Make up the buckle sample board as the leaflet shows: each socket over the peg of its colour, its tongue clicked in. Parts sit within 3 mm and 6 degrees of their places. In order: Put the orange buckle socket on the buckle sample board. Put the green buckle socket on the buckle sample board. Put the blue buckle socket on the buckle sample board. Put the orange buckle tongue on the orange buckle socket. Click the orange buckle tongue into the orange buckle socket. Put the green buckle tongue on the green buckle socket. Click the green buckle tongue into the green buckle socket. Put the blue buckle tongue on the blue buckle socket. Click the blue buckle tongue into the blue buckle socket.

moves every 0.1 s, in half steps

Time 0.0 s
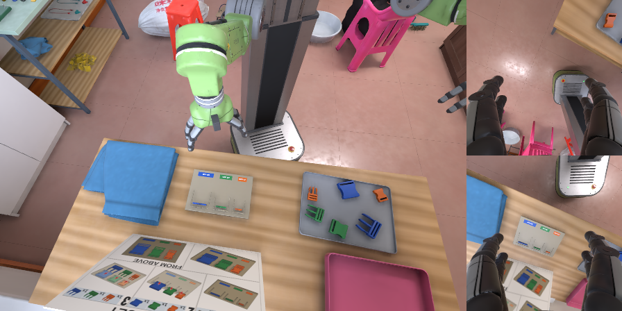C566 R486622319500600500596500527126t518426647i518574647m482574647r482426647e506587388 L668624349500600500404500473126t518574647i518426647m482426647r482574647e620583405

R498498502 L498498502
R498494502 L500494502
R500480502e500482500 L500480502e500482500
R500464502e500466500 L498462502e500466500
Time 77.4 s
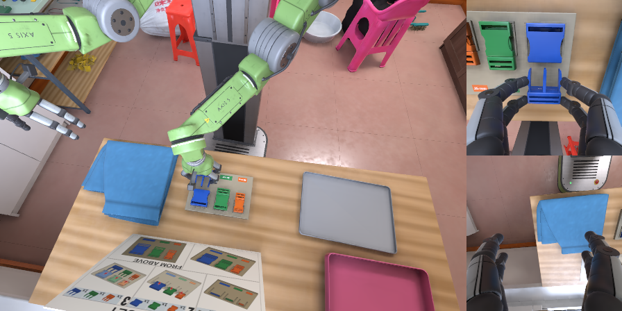C566 R374620325500600500598500480126t518426647i518574647m482574647r482426647e424579379 L471672308500600500401500515047t518532646i518469646m482466646r482534646e523589361

L504502499
hold
hold
hold
L500506500
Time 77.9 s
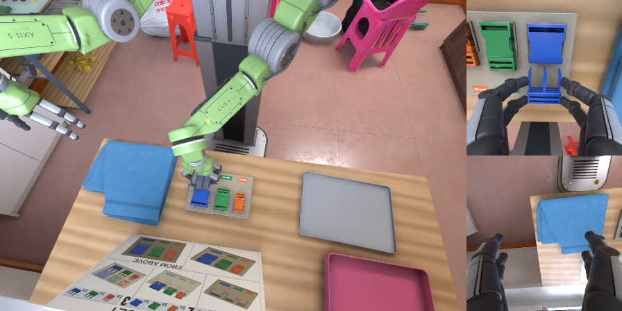C566 R374620325500600500598500480126t518426647i518574647m482574647r482426647e424579379 L471673308500600500401500515047t518532646i518469646m482466646r482534646e523589361

L500514500
L500518500
L502516500
L500510492
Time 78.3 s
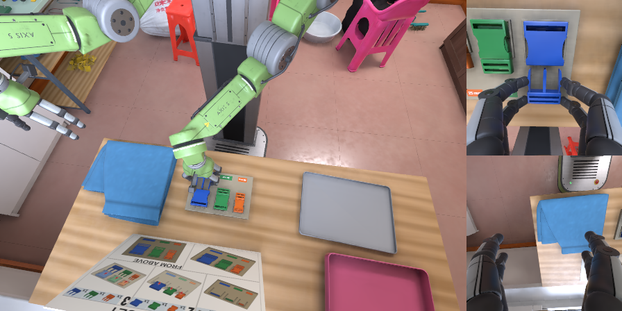C566 R374620325500600500598500480126t518426647i518574647m482574647r482426647e424579379 L470676307500600500401500515047t518532646i518469646m482466646r482534646e522590360

L501504484
L500500482
L498498482t500496499i500506499m500509498r500491498
L500500490t500499500i500502500m500503500r500497500
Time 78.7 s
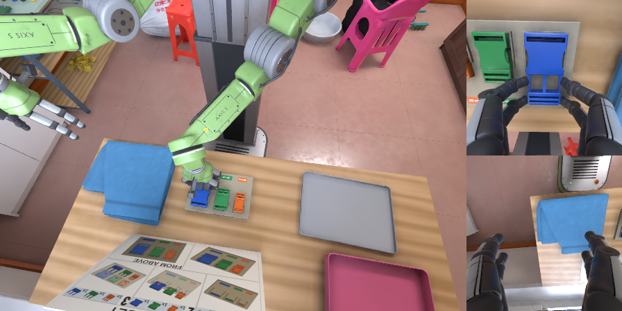C566 R374620325500600500598500480126t518426647i518574647m482574647r482426647e424579379 L470677303500600500401500515047t518532646i518468646m482466646r482534646e520590357

Lt500501500i500499500m500499500r500501500
L502498502t500501500i500499500m500499500r500501500
Lt500502500i500498500m500498500r500502500
Lt500502500i500498500m500498500r500502500
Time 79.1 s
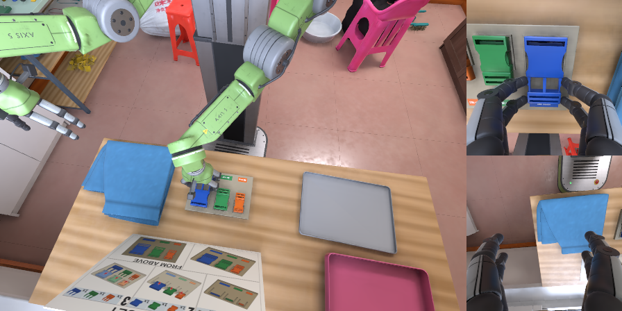C566 R374620325500600500598500480126t518426647i518574647m482574647r482426647e424579379 L470677303500600500401500515051t518534647i518467646m482464647r482536647e519590357

Lt500506500i500494500m500495500r500505500
Lt500505500m500496500r500504500
Lm500498500r500502500
hold
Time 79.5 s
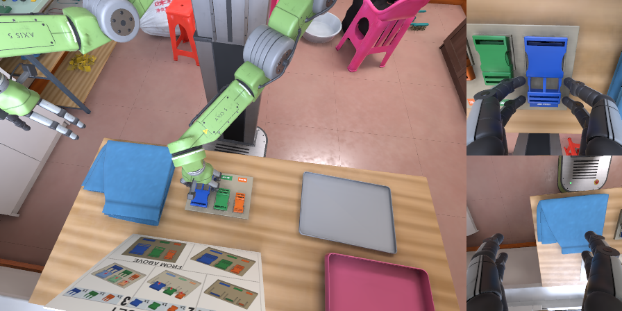C566 R374620325500600500598500480126t518426647i518574647m482574647r482426647e424579379 L470677303500600500401500515062t518539647i518461646m482460647r482540647e520590357

L500498502
L500488502
L502478502t500503500i500497500m500498500r500502500
L502476500500506500500t500509500i500491500m500492500r500508500
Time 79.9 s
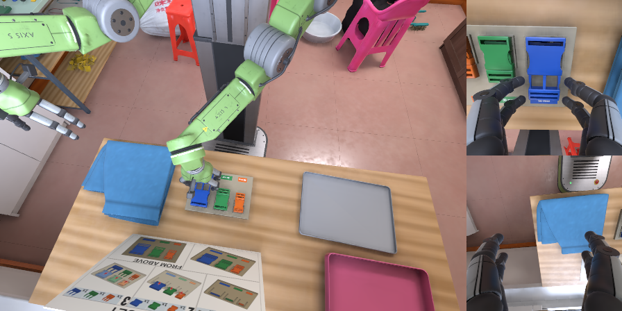C566 R374620325500600500598500480126t518426647i518574647m482574647r482426647e424579379 L470674303500600500401500516065t518541647i518460646m482459647r482540647e520589357

L502478498500518500500t500514500i500486500m500487500r500513500
L501486496500538500500t500517500i500483500m500483500r500517500
L500496492500556500500t500517500i500482500m500482500r500518500
L500500490500562500500t500513500i500485500m500485500r500515500
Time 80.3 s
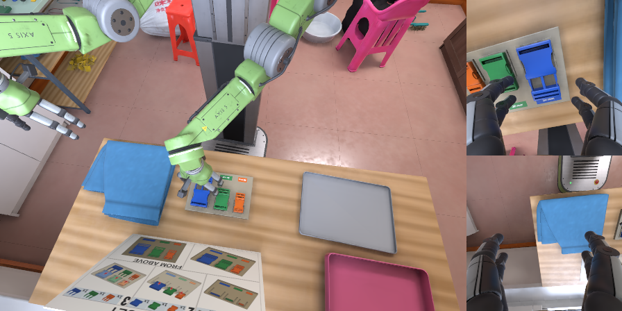C566 R374620325500600500598500480126t518426647i518574647m482574647r482426647e424579379 L470672301500600500411500546105t518561647i518440647m482440647r482560647e520589357

L500500492500562500500t500508500i500491500
L500498492500562500500
L500498492500564500500
L500498490500564500500
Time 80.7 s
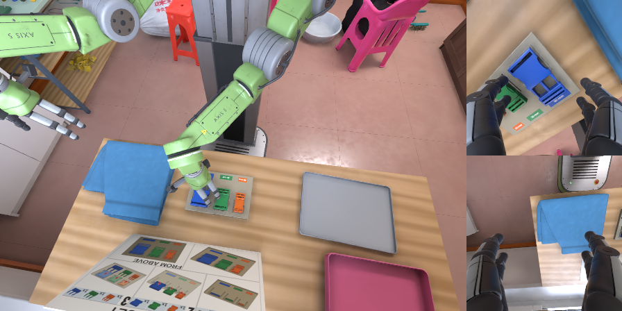C566 R374620325500600500598500480126t518426647i518574647m482574647r482426647e424579379 L469672299500600500442500582116t518566647i518434647m482434647r482566647e519590355

L500498492500562500500
L500500492500562500500
L500498492500560500500
L501498494500556500500
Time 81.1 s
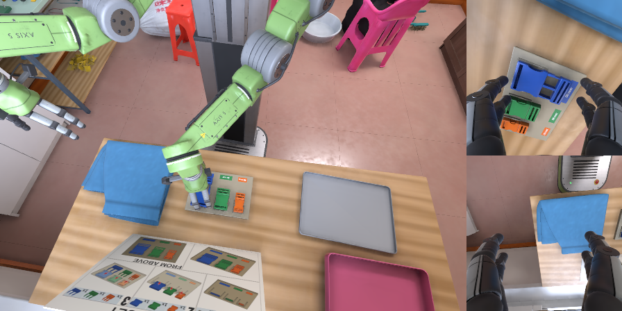C566 R374620325500600500598500480126t518426647i518574647m482574647r482426647e424579379 L469672297500600500485500599117t518566647i518434647m482434647r482566647e518590354

L501498494500550500500
L501498494500542500500
L501502496500534500500
L502512498500520500500
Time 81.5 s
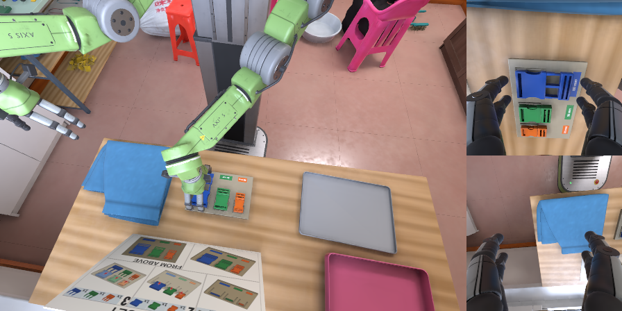C566 R374620325500600500598500480126t518426647i518574647m482574647r482426647e424579379 L469672295500600500514500599117t518566647i518434647m482434647r482566647e517591353

L502522500
L502522502
L502514502t500496500i500503500m500502500r500498500
L500506498t500491500i500508500m500507500r500493500
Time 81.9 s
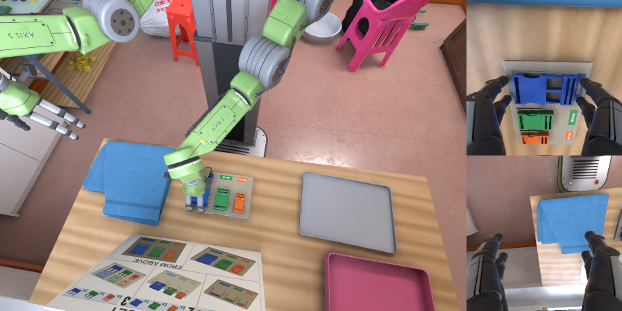C566 R374620325500600500598500480126t518426647i518574647m482574647r482426647e425579379 L469676295500600500515500599113t518564647i518435647m482435647r482565647e517592352

L499500496t500488500i500512500m500511500r500489500
L501500496t500491500i500512500m500511500r500489500
L501500496t500494500i500512500m500511500r500489500
L501498494t500496500i500512500m500511500r500489500
